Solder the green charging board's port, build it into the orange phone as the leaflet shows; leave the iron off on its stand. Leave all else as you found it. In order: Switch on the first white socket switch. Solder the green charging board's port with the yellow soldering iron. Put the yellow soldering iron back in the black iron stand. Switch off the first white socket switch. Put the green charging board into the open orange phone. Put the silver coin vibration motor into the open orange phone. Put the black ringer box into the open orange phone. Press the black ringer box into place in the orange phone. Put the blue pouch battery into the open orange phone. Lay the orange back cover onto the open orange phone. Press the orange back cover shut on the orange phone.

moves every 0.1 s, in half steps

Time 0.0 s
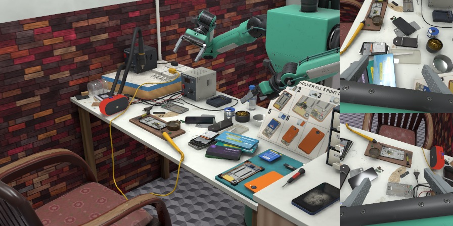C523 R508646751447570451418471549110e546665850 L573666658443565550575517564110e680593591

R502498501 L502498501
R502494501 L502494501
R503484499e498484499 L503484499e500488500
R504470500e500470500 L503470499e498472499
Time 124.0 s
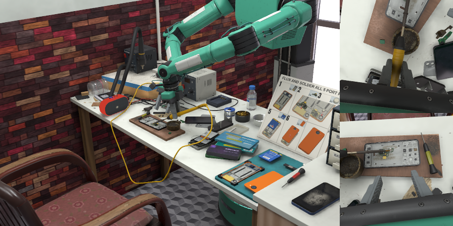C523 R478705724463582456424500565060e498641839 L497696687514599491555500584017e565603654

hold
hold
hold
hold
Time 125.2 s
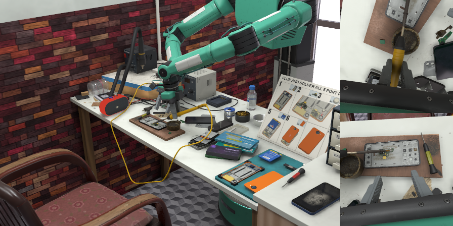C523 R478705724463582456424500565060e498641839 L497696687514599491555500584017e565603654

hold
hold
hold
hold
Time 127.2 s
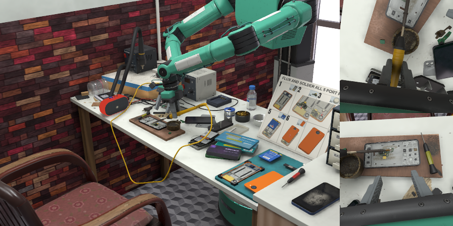C523 R478705724463582456424500565060e498641839 L497696687514599491555500584017e564603654

hold
hold
hold
L502500501
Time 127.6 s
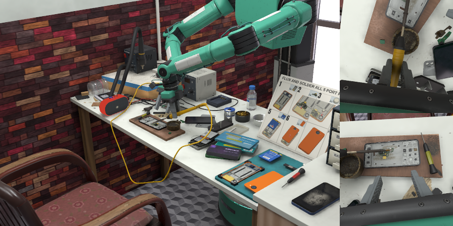C523 R478705724463582456424500565060e498641839 L497696687514599491555500584017e564603654

L503504499
hold
hold
hold
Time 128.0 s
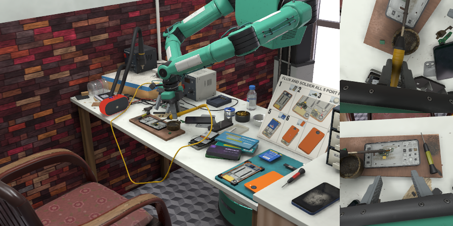C523 R478705724463582456424500565060e498641839 L497697687514599491555500584017e565603654

hold
hold
hold
hold
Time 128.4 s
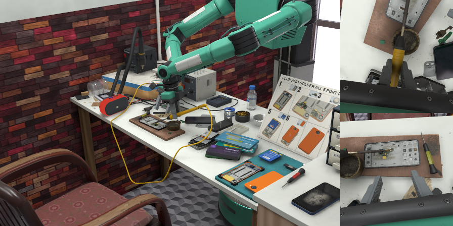C523 R478705724463582456424500565060e498641839 L497697687514599491555500584017e564603654

hold
hold
hold
hold
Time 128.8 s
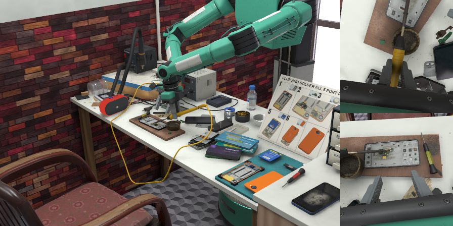C523 R478705724463582456424500565060e498641839 L497697687514599491555500584017e564603654

hold
hold
hold
hold
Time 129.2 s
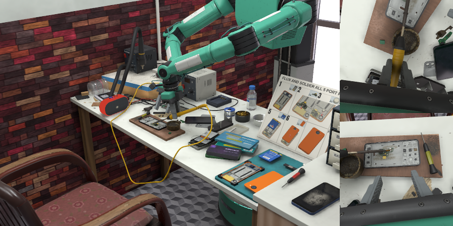C523 R478705724463582456424500565060e498641839 L497697687514599491555500584017e564603654

hold
hold
hold
hold
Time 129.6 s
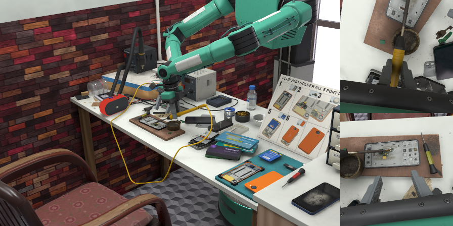C523 R478705724463582456424500565060e498641839 L497697687514599491555500584017e564603654

hold
hold
hold
hold
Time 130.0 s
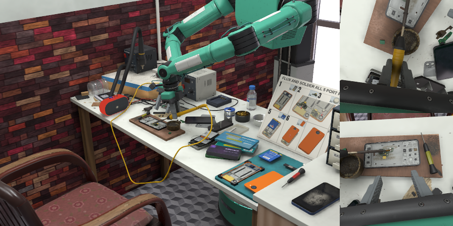C523 R478705724463582456424500565060e498641839 L497697687514599491555500584017e564603654

hold
hold
hold
hold
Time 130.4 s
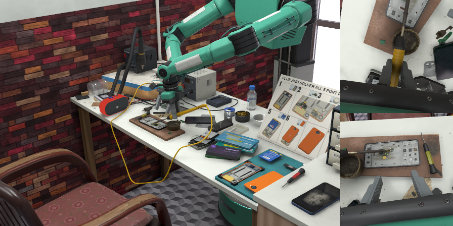C523 R478705724463582456424500565060e498641839 L497697687514599491555500584017e564603654

hold
hold
hold
hold
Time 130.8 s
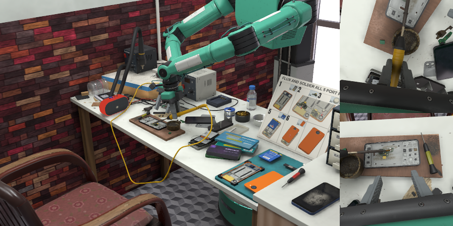C523 R478705724463582456424500565060e498641839 L497697687514599491555500584017e564603654

hold
hold
hold
hold
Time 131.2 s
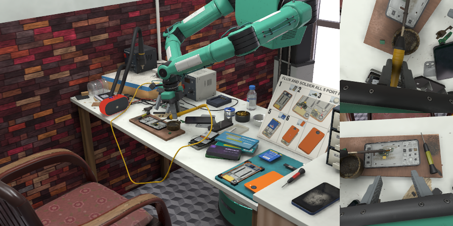C523 R478705724463582456424500565060e498641839 L497697687514599491555500584017e564603654

hold
hold
hold
L503496502
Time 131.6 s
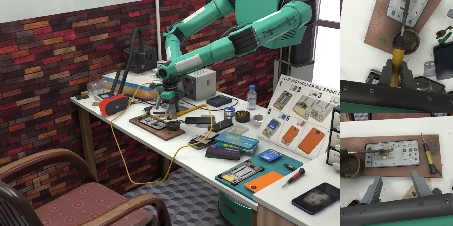C523 R478705724463582456424500565060e498641839 L497697687514599491555500584017e564603654

L503494502
L502494501
hold
L501498503
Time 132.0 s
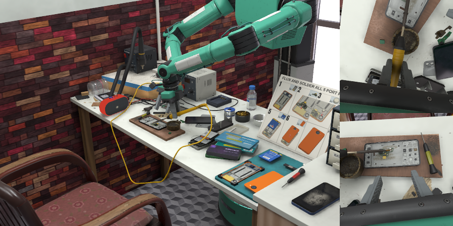C523 R478705724463582456424500565060e498641839 L497696687514599491555500584017e564603654

hold
hold
hold
L503500499
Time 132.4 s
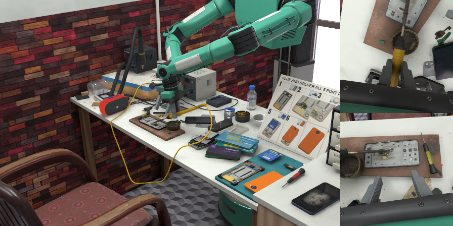C523 R478705724463582456424500565060e498641839 L496696688514599491555500584017e564603654

L503502499
hold
hold
L502498501
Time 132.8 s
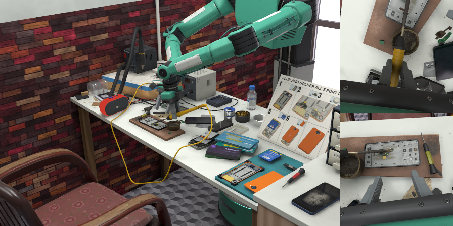C523 R478705724463582456424500565060e498641839 L497697687514599491555500584017e564603654

hold
hold
L502496501
L503494499
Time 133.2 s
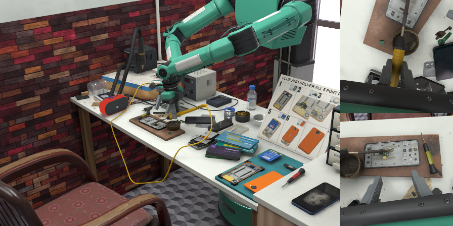C523 R478705724463582456424500565060e498641839 L496697688514599491555500584017e564603654

hold
L502496501
hold
hold
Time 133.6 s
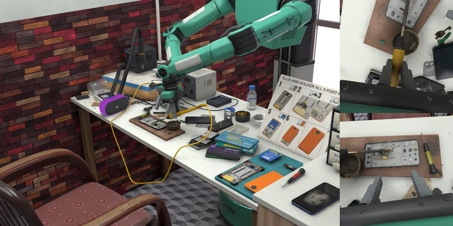C523 R478705724463582456424500565060e498641839 L496696688514599491555500584017e564603654

hold
L502500501
L502502501
hold
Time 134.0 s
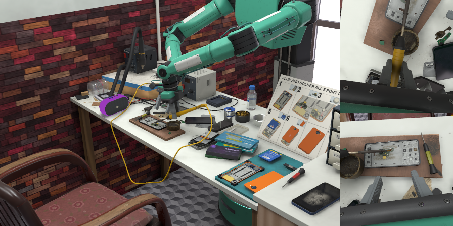C523 R478705724463582456424500565060e498641839 L496697688514599491555500584017e564603654

hold
L503498499
hold
hold
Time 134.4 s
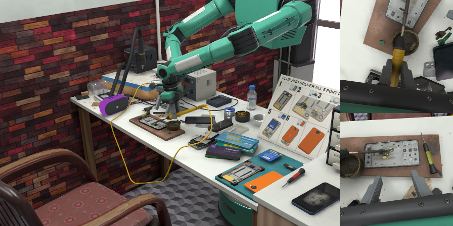C523 R478705724463582456424500565060e498641839 L496697687514599491555500584017e564603654

hold
hold
hold
hold
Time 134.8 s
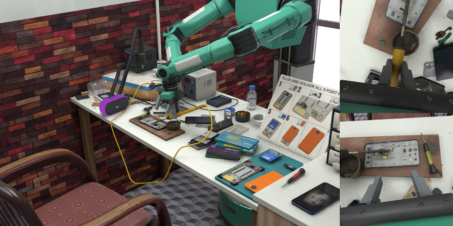C523 R478705724463582456424500565060e498641839 L496697687514599491555500584017e564603654

hold
hold
hold
hold
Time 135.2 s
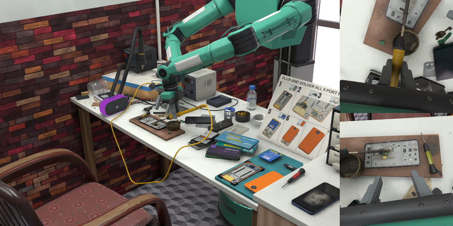C523 R478705724463582456424500565060e498641839 L496697687514599491555500584017e564603654

hold
hold
hold
hold
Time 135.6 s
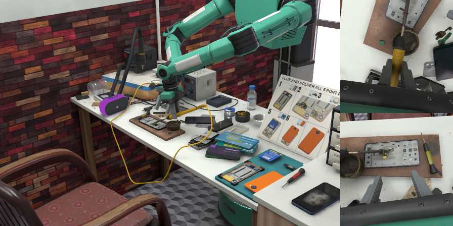C523 R478705724463582456424500565060e498641839 L496697687514599491555500584017e564603654

hold
hold
hold
hold
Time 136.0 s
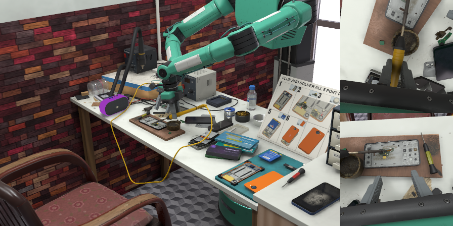C523 R478705724463582456424500565060e498641839 L496697687514599491555500584017e564603654

L502494501
L503492499
L504490498
L508490495
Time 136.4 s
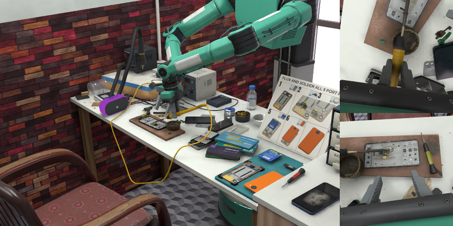C523 R478705724463582456424500565060e498641839 L496696687514599491555500584017e564603654

hold
hold
hold
R499486513 L503482499
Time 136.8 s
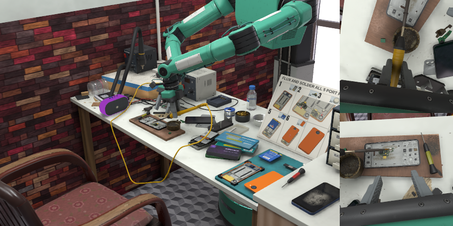C523 R478705724463582456424500565060e498641839 L497695687514599491555500584017e565602653

R496472530 L505464499502500504500
R495454553 L513448501503500506500
R492440569 L523444504505502508500
R491434583e493452579 L525460508507514504500
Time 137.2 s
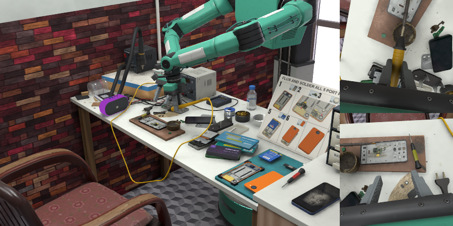C523 R476695734462582456424500565060e496636850 L499686687509599493556500583017e569596647

R490440589502502501487e498448582 L524482507509526501500
R489448593504508498500 L525496508510532499500
R492452597503514495478 L529498510510534499500
R495456599502518497500 L532500509510534499500
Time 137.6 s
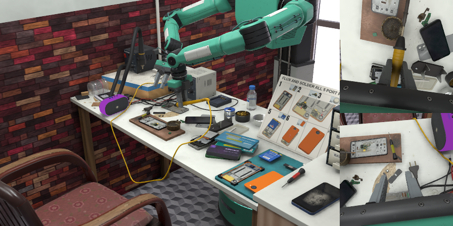C523 R474683755461583459428501570034e498625870 L505684689508600498573495568017e574596643

R494460601504518498487 L535502511512534500500
R493462603505518496500e525452575 L537504512511534502500
R493464603505518496488e530448576 L535504511511534502500
R496468602503518495500 L536504510510534499500
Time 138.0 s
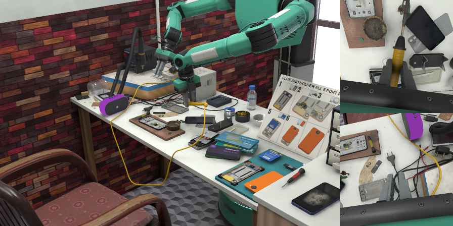C523 R472675778458585467439500579008e505615888 L512685691508600504589491545017e579597639

R499474604503518495492 L538502511510534499500
R505490605504516498500 L538502511509534501500
R512510602503512499500 L537504512511534502500
R521538587 L538506511512532500500e515502490
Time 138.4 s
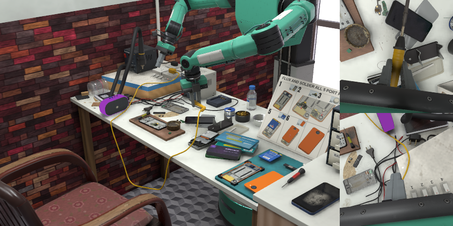C523 R473673801456586474448500586000e517605904 L520686694509599509598489519017e584599636

R528560567 L538504511510532499500e515502490
R522554545501500498500 L536504510509534501500e514506492
R515534530 L536506510509534501500
R509516512 L536504510511534502500
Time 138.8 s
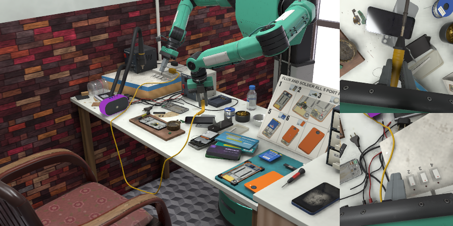C523 R477684813457587474449500586000e524602910 L528687696512598514599489492017e588599634

L538502511512534500500
R503498499 L539502509510534499500
L538504511509534501500
L538504511511534502500
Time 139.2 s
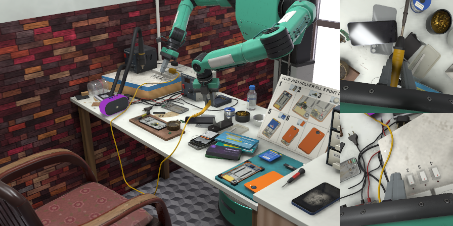C523 R477685813457587474449500586000e524602911 L535688699516597518593491466017e591601632

L538504511512534500500
L538504511510534499500
L534504509509534501500
L533506508509534501500
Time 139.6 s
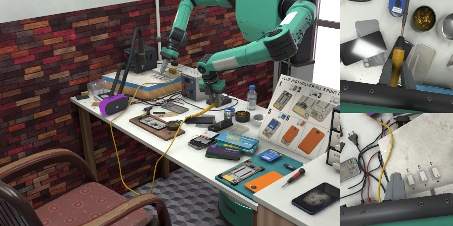C523 R477685813457587474449500586000e524602911 L543690701521596520581495442017e594603631

L531508507509534501500e504502498
L526510506509532501500
L525514505509528501500
L524532507504516500500
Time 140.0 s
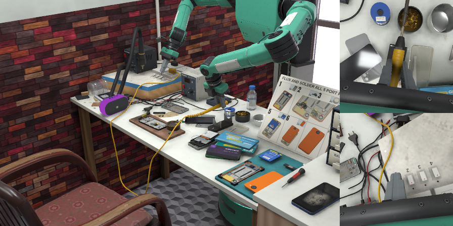C523 R477685813457587474449500586000e524603910 L549693703526594521564500424017e595604630

L520546505
L512546503
L504536500
L503520499502500501500
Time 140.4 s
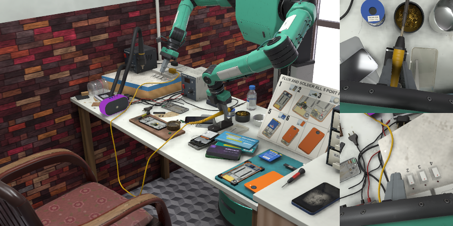C523 R477685813457587474449500586000e524602910 L551702703526594521563500422017e595610632

hold
hold
hold
hold
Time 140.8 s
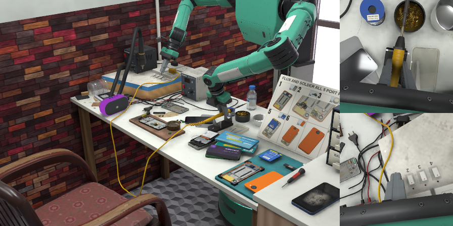C523 R477685813457587474449500586000e524602910 L551703703526594521563501422017e595610632

R503498499
R504498498
hold
hold
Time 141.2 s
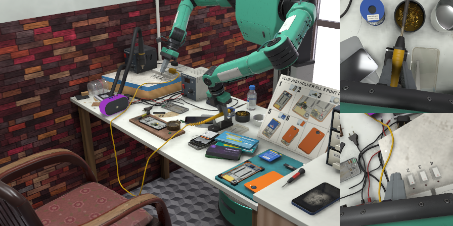C523 R477685813457587474449500586000e524603910 L551703703526594521563500422017e595610632

hold
hold
L502508501
L502516501
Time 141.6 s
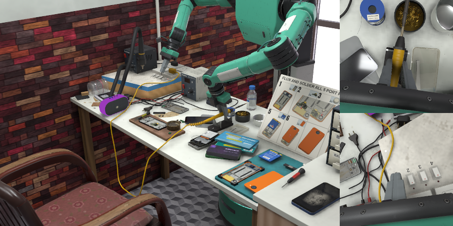C523 R477685813457587474449500586000e524603910 L551704703526594521563500422017e595611632

L503520502
L502520501500500500500
L502518501
L502514501
